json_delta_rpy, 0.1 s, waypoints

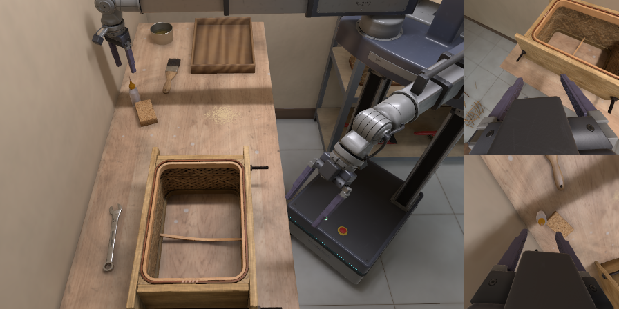R 672 -767 179, 0 1 -100, -20 98 1, 60. L 732 49 238, 64 -11 -76, -17 -98 0, 80. Camera 1153 228 966, -45 -44 -78, -70 72 0

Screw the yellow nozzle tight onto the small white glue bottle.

{"right": {"position": {"x": -0.4, "y": -0.3, "z": 6.4}, "rotation": {"roll": 0.1, "pitch": 0.0, "yaw": 0.1}}, "left": {"position": {"x": -0.5, "y": -0.3, "z": 5.8}, "rotation": {"roll": 0.0, "pitch": 0.7, "yaw": 0.0}}}
